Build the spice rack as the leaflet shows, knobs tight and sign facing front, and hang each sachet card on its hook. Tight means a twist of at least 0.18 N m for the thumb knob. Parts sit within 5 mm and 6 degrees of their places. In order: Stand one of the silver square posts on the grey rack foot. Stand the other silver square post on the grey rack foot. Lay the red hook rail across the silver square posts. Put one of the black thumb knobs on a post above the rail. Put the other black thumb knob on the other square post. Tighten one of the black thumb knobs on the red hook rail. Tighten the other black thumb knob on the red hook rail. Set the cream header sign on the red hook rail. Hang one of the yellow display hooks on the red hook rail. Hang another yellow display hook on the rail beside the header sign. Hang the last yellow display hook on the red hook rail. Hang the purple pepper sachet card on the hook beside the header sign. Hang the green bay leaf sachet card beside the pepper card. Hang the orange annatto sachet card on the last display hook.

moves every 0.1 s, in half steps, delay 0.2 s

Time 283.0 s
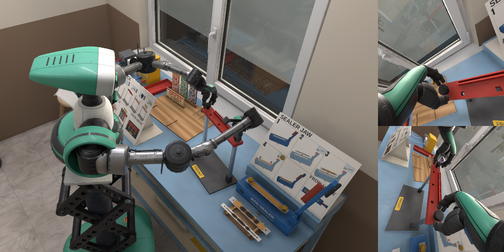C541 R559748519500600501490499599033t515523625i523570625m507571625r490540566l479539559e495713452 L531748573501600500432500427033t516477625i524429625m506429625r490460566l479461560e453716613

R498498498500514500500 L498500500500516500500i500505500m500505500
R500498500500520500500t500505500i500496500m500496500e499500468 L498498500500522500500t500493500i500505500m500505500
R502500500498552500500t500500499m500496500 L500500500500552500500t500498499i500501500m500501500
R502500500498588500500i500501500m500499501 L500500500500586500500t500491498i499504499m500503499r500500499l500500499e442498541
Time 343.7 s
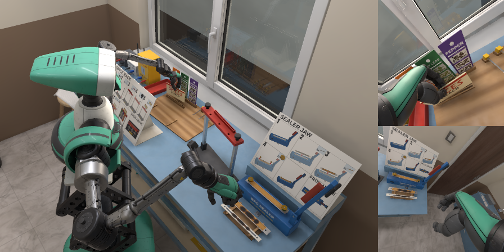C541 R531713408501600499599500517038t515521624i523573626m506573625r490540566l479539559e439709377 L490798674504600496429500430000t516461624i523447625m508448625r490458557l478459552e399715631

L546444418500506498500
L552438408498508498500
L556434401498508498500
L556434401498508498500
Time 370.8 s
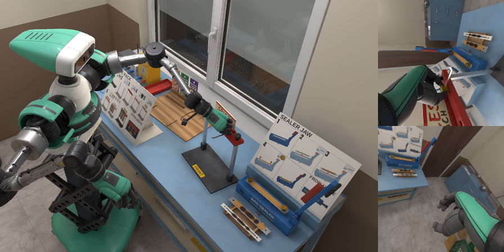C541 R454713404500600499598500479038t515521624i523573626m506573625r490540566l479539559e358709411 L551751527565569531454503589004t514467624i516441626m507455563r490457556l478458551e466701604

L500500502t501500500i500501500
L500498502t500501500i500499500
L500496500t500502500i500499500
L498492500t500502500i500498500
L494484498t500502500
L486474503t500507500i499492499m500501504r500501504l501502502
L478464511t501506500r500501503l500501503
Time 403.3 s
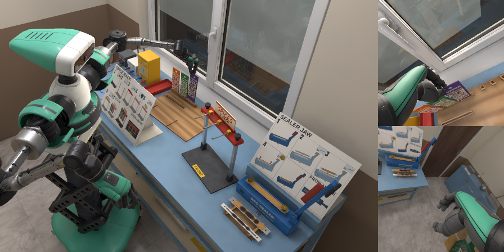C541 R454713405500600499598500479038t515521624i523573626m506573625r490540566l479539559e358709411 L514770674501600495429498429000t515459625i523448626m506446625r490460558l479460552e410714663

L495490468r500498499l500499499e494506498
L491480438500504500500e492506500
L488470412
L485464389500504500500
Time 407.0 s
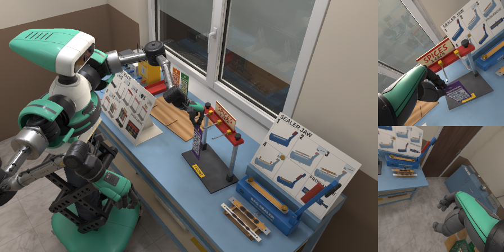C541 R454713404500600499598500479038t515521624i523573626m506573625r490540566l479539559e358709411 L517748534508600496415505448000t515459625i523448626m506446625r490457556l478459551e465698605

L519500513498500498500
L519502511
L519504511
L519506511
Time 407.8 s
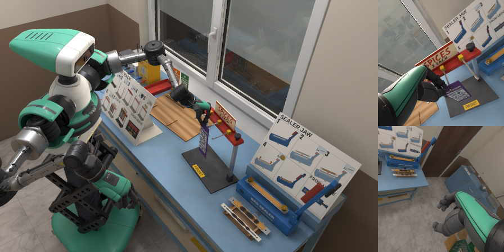C541 R454713404500600499598500479038t515521624i523573626m506573625r490540566l479539559e358709411 L525749539509599495415505447000t515459625i523448626m506446625r490457556l478459551e465700608

L523500513
L519500511
L512500505t504482493i498511495m500507497l500499500
L506502504
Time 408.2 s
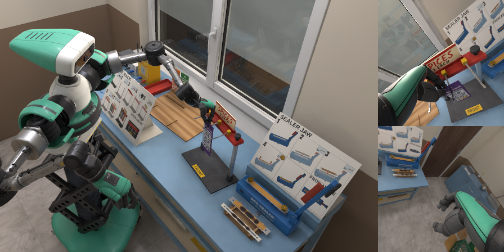C541 R454713405500600499598500479038t515521624i523573626m506573625r490540566l479539559e358709411 L530749542509599495415505447000t515459625i523448626m506446625r490457556l478459551e465701608

hold
L500500500
hold
hold
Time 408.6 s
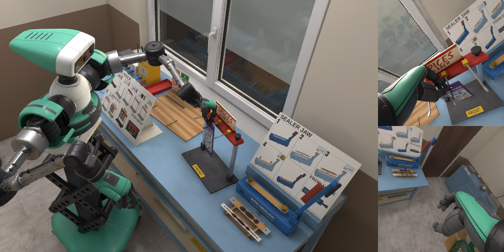C541 R454713405500600499598500479038t515521624i523573626m506573625r490540566l479539559e358709411 L531750542509599495415505448000t515459625i525448626m507446626r490457556l478458551e465701608

hold
L500498500502498500500
L500498500504496502500
L500498500506494502500
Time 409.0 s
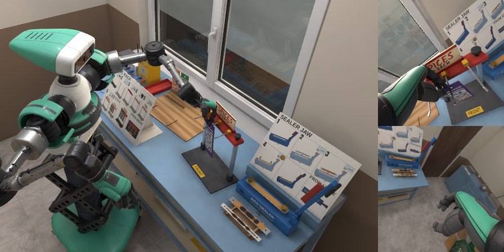C541 R454713405500600499598500479038t515521624i523573626m506573625r490540566l479539559e358709411 L531750542509599496415506447000t515459625i525448626m507446626r490457556l478458551e465701608

L500498500508492504500
L500498500508494504500
L500498500506496502500
hold
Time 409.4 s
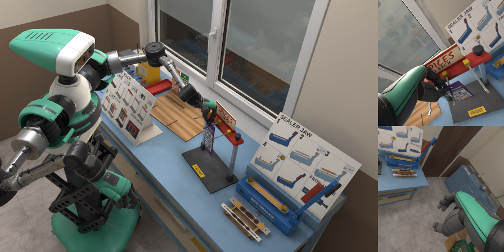C541 R454713404500600499598500479038t515521624i523573626m506573625r490540566l479539559e358709411 L531749542507600501418507444000t515459625i525448626m507446626r490457556l478458551e466700604

L500500500500498500500m499508496
hold
hold
hold
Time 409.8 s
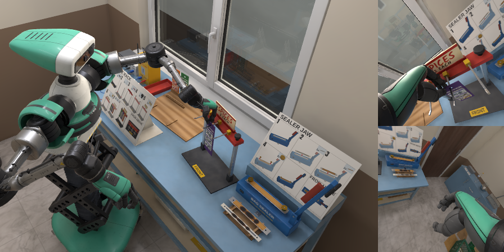C541 R454713405500600499598500479038t515521624i523573626m506573625r490540566l479539559e358709411 L531749543507600502418507443000t515459625i525448626m507446626r490457556l478458551e466700603

L498498500t502490497i498505498m499504498
L498496502t500499500i500501500m500501500
L500494502t500501500i500499500m500499500
Lt500501500i500499500m500498500
L500496500t500502499i500498499m500497499
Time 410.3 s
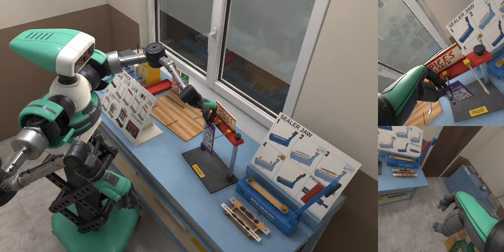C541 R454713404500600499598500479038t515521624i523573626m506573625r490540566l479539559e358709411 L530749543507600502418507443000t515461625i525447626m507446626r490457556l478458551e466700603

L500494500t500502500i500497500m500497500
L500490500t500508500i500491500m500492500r500500503l500502503
L498484500t500507500i499492500m500495500r500501504l500501503
L496472506r500502507l501502506e496482506
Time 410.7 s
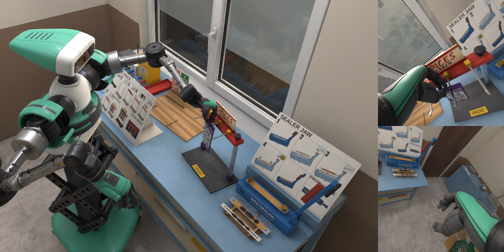C541 R454713404500600499598500479038t515521624i523573626m506573625r490540566l479539559e358709411 L531748543507600502418507443004t515463625i525445626m507442625r490457556l478458551e466700603

L497462514l501500504e493478512
L494454536r499500504l500500503e489480531
L487456561498498502500r500500502l500500502e483484555
L482466587r500500502e474490579
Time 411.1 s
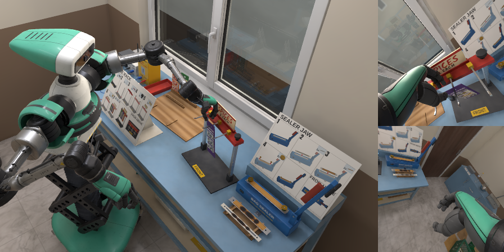C541 R454713404500600499598500479038t515521624i523573626m506573625r490540566l479539559e358709411 L530742545507600502418507443016t515469625i524438626m507438625r490459563l479460557e465696606

L479484607498496502500e466500592
L477506619t500499500r500500502l500500501e458510598
L476520621498496502500
L474530623498496502500
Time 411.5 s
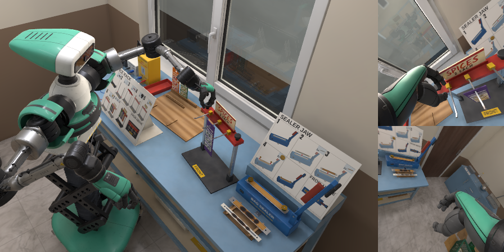C541 R454713404500600499598500479038t515521624i523573626m506573625r490540566l479539559e358709411 L527737563506600501420506441017t515469625i524438626m507438625r490459565l478460558e458696624

L474534623500494502500l501501501
L474534623500496502500
L474536621500496502500r500501500
L474536623498496502500
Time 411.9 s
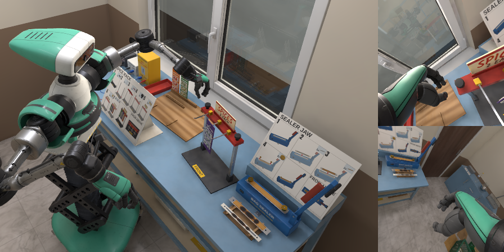C541 R454713405500600499598500479038t515521624i523573626m506573625r490540566l479539559e358709411 L521743588506600500421504438016t515468625i524438626m507438625r490459566l478461559e445702643

L474534623498496502500
L474534623498494502500
L476534621
L476534621500496502500
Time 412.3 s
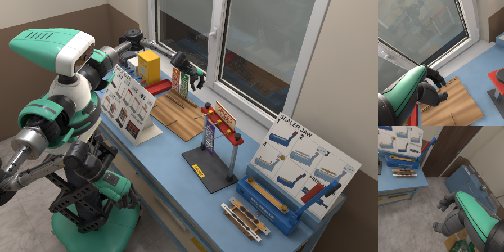C541 R454713405500600499598500479038t515521624i523573626m506573625r490540566l479539559e358709411 L516750613504600499423502437016t515468625i524438626m507438625r490460566l479461560e428709656

L474534623500496502500
L474534623498496502500e425524519
L474534623498496500500e431524513
L474534621498496500500e436524509
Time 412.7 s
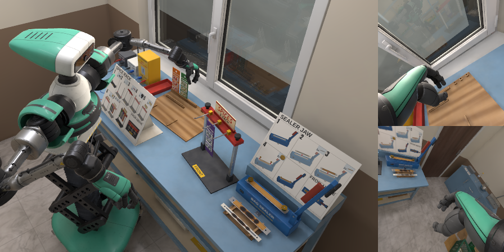C541 R454713405500600499598500479038t515521624i523573626m506573625r490540566l479539559e358709411 L511757638503600498425501434016t515468625i524438626m507438625r490460566l479461560e412714662

L474534623498494500500e446518506
L474536623e454512504
L474536621500496502500e466510502
L477530609500496502500e476506501
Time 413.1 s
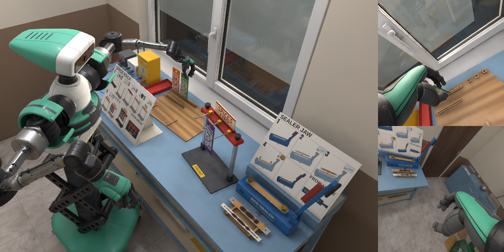C541 R454713405500600499598500479038t515521624i523573626m506573625r490540566l479539559e358709411 L506764663502600496427499432016t515468625i524438626m507438625r490460566l479461560e401718664

L480526595500496500500e486504501
L485520571e492502500
L490512545500498500500e498502500
L497504520e500500500
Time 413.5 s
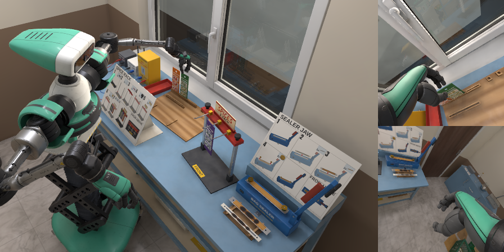C541 R454713405500600499598500479038t515521624i523573626m506573625r490540566l479539559e358709411 L501771685501600496428498430016t515468625i524438626m507438625r490460566l479461560e397719664

Le502500500
hold
hold
hold
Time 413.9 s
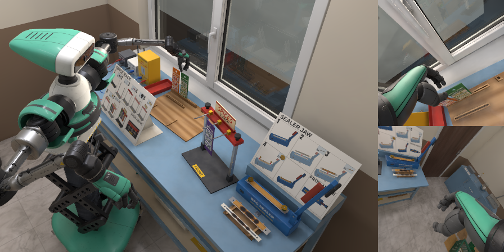C541 R454713405500600499598500479038t515521624i523573626m506573625r490540566l479539559e358709411 L500772689501600496429498430016t515468625i524438626m507438625r490460566l479461560e397719664

hold
L498512502t500497500i500503500m500503500
L498526504498498498500t500494500i500505500m500505500
L498534504i500506500m500505500
L498532502t500495500i500506500m500505500
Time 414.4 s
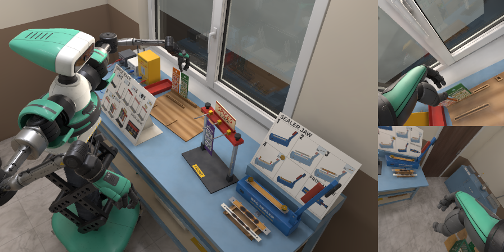C541 R454713405500600499598500479038t515521624i523573626m506573625r490540566l479539559e358709411 L500774689501600496429498430013t515467625i524439626m507439625r490460566l479461560e397719664

L498526500t500495500i500506500m500505500
L500516500t500495500i500506500m500505500
Lt500498499i500502499m500501499
Lt501492497i499503498m499503498r500500499l500500499
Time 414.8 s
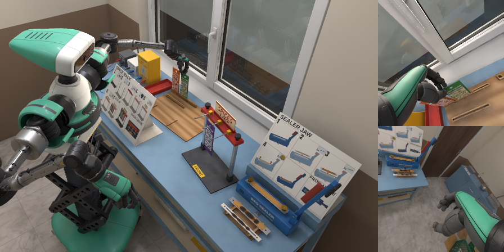C541 R454713405500600499598500479038t515521624i523573626m506573625r490540566l479539559e358709411 L500780689501600495429497429001t515461625i524446626m507445626r490460566l479461560e398719664

Lt501486494i498506497m499505497r500500497l500500497
Lt502483493i498508497m499507496l501500497
L500492500i498508497r500500497
L500482500i498508497m499508496r500500497l501499497
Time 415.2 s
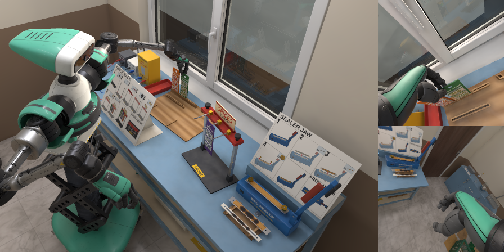C541 R454713405500600499598500479038t515521624i523573626m506573625r490540566l479539559e358709411 L500780689501600495429497429000t515459624i524447625m506446625r490460564l479461558e398719664

L500468500r500500497
L498462500r500500497
L500462500r500500497l500500498
L500468498
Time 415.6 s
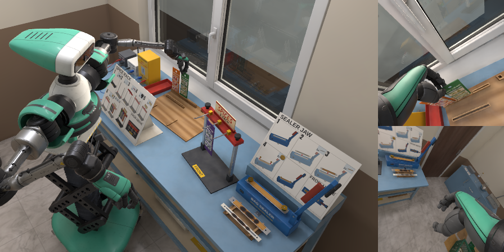C541 R454713405500600499598500479038t515521624i523573626m506573625r490540566l479539559e358709411 L500776689502600495429498429000t515459624i524447625m505446625r490460561l479460555e397719664

L500480498i498509496m500507497r500499497l500500498
hold
hold
Li498508497r499499499l500499499
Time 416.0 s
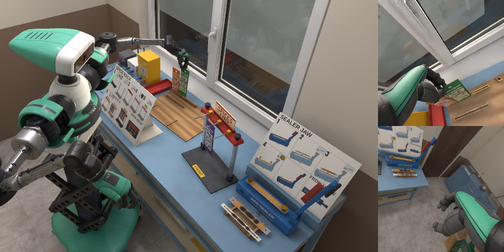C541 R454713405500600499598500479038t515521624i523573626m506573625r490540566l479539559e358709411 L500770689502600495429498429000t515459624i524447625m506446625r491460558l479460553e397718664

L500500498
L499498486500502500500e500506500
L500494466r500498499l500499499e498506500
L499488436500504500500e492510498
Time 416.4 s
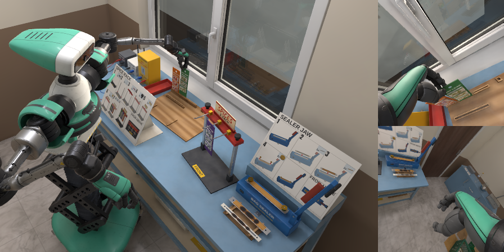C541 R454713405500600499598500479038t515521624i523573626m506573625r490540566l479539559e358709411 L500771689501600495429498429000t515459624i524447625m506446625r490459557l479459551e396719664

L500482408500506498500
L499478382500506498500
L498480368500508500500
L500478364500508498500
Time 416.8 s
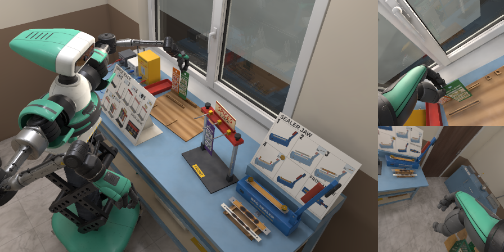C541 R454713405500600499598500479038t515521624i523573626m506573625r490540566l479539559e358708411 L500768674502600495427498432000t515459624i524447625m506446625r490457556l478458551e395719664

L502478362500508498500e530496499
L502478364500508498500e542494498
L500478362500508500500e552488498
L500478362500508500500e566482493
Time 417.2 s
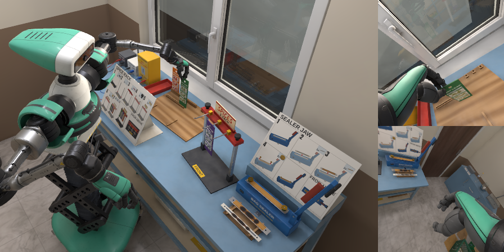C541 R454713405500600499598500479038t515521624i523573626m506573625r490540566l479539559e358709411 L500764646504600496424500435000t515459624i524447625m506446625r490457556l478458551e400718664

L500476362500508498500
L500478364500508498500
L500478364500508498500
L500476362500510500500
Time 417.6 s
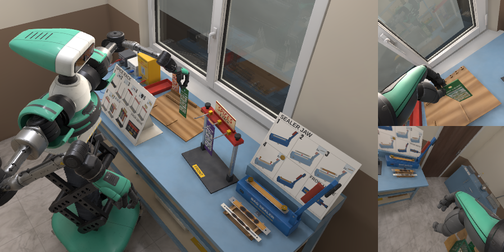C541 R454713405500600499598500479038t515521624i523573626m506573625r490540566l479539559e358709411 L499759618506600496420502440000t515459624i524447625m506446625r490457556l478458551e414714662

L500476362500510500500
Re500500498 L502476362500508498500e605460437
L502478364500508498500e601458427
L508478369500508498500e594460416
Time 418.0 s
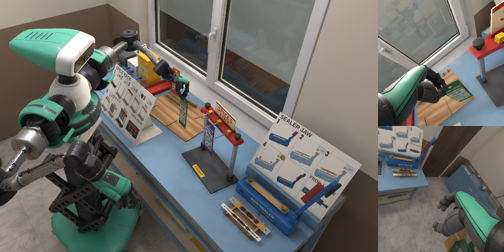C541 R454713405500600499598500479038t515521624i523573626m506573625r490540566l479539559e358709411 L499755590506600496417503445000t515459624i524447625m506446625r490457556l478458551e436707651

L516478375498508498500i497509496e584468408
L525480387498506498500e570472411
L528484405500506498500
L523488433
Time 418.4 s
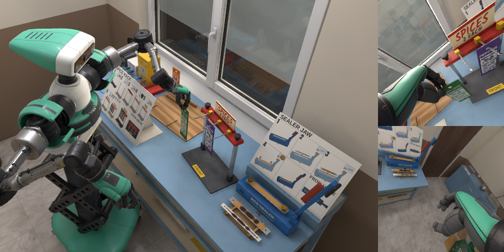C541 R454713404500600499598500479038t515521624i523573626m506573625r490540566l479539559e358709411 L502750564508600495414504449000t515459624i524447625m506446625r490457556l478458551e453700633

L516492459
L507494482498502498500
hold
L500500502
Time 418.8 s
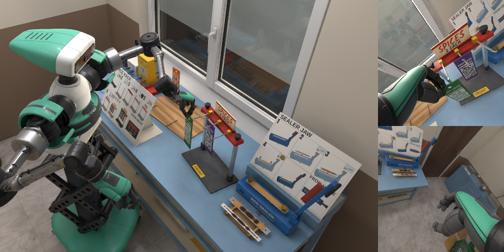C541 R454713404500600499598500479038t515521624i523573626m506573625r490540566l479539559e358709411 L506748551508600496413505451000t515459624i523447625m506446625r490457556l478458551e459698624

hold
hold
hold
hold
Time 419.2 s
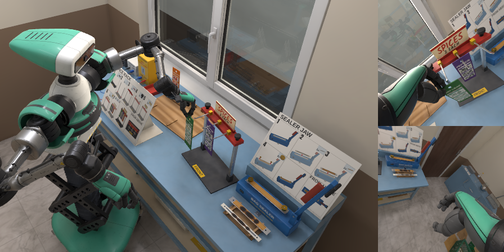C541 R454713404500600499598500479038t515521624i523573626m506573625r490540566l479539559e358709411 L506748551509600495413505451000t515459624i523447625m506446625r490457556l478458551e459698624

L504498504502500500500
L510498508
L517500511504498498500
L521502513506496498500
L521502511
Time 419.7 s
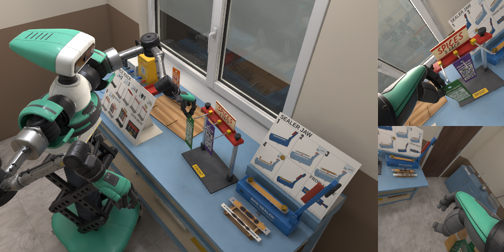C541 R454713405500600499598500479038t515521624i523573626m506573625r490540566l479539559e358709411 L507748552509600496413506451000t515459624i523447625m506446625r490457556l478458551e459698624

L518502509
L517504511t501485494
L517506511
L521506513
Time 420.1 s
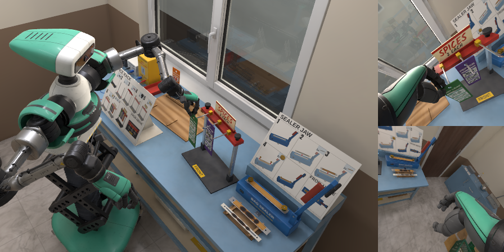C541 R454713404500600499598500479038t515521624i523573626m506573625r490540566l479539559e358709411 L512749554509600499414508450000t515459624i523447625m506446625r490457556l478458551e459699624

L525504513
L527502515
L527500513
L523500513
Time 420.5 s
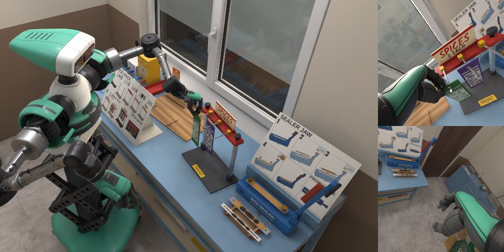C541 R454713405500600499598500479038t515521624i523573626m506573625r490540566l479539559e358709411 L516750557509600499414508450000t514459624i523447625m506446625r490457556l478458551e458700625

L516500509
L510500508
L506502504
hold
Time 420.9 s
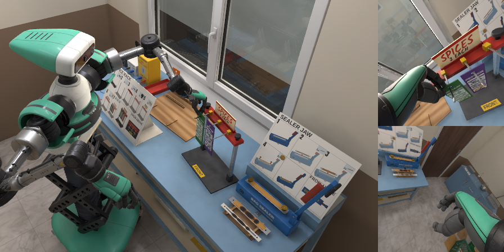C541 R454713405500600499598500479038t515521624i523573626m506573625r490540566l479539559e358709411 L520750559509600499414508450000t514459624i523447625m506446625r490457556l478458551e458700625

hold
hold
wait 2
L500498500t501492497i499504498m500504498
L500496500t500499500i500501500m500501500
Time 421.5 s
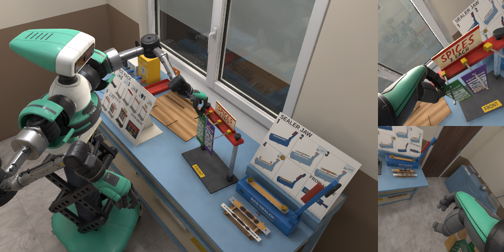C541 R454713405500600499598500479038t515521624i523573626m506573625r490540566l479539559e358709411 L521750559510600499414508450000t514459624i523447625m506446625r490457556l478458551e458701626

Lt500501500i500499500m500499500
L498496500t500501500i500498500m500498500
L498494500t500502500i500498500m500497500
L500492500t500502500i500497500m500497500
